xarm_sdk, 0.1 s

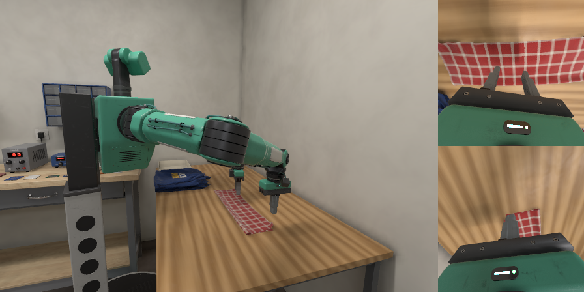R 495 -506 111, 0 0 -100, -95 30 0, 0. L 566 -191 74, 0 1 -100, -49 -87 -1, 50. Base. Camera -98 -1018 477, 54 83 -15, 84 -55 1
right.set_servo_cartesian([494.6, -506.3, 110.9, 179.8, 0.1, -107.4])
right.set_gripper_position(0)
left.set_servo_cartesian([565.6, -190.6, 74.3, -179.6, 0.1, -29.6])
left.set_gripper_position(385)
base.move(0.0, 0.0, 0.0)

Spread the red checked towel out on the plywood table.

right.set_servo_cartesian([494.6, -506.3, 111.0, 179.8, 0.1, -107.4])
left.set_servo_cartesian([551.1, -211.6, 59.1, -179.6, 0.2, -21.6])
base.move(0.2, -0.1, 0.0)
